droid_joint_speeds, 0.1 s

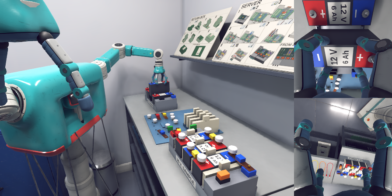R joints 122 88 -87 89 -61 115 121, 388 -416 1275, -1 0 -100, 0 100 0, 126, tips 0 -73 123, 72 0 123, 0 72 123, -72 0 123. L joints 82 112 -92 91 -73 80 70, 332 642 1031, 0 1 -100, 24 97 1, 67, tips 0 40 122, 40 0 122, 0 -40 123, -40 0 123. Torso joints 461. Base. Camera 587 -578 1341, -27 91 -32, 96 27 -7

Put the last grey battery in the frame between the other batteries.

[0.00, 0.00, 0.00, 0.00, 0.00, 0.00, 0.00, 0.00, 0.000, 0.000, 0.000, 0.000, 0.000, 0.000, 0.000, 0.000, 0.000, 0.000, 0.000, 0.000, -0.13, -0.04, -0.08, 0.03, 0.00, -0.22, 0.00, 0.59, 0.000, 0.000, 0.000, 0.000, 0.000, 0.000, 0.000, 0.000, 0.000, 0.000, 0.000, 0.000, 0.000, 0.000, 0.000, 0.00]
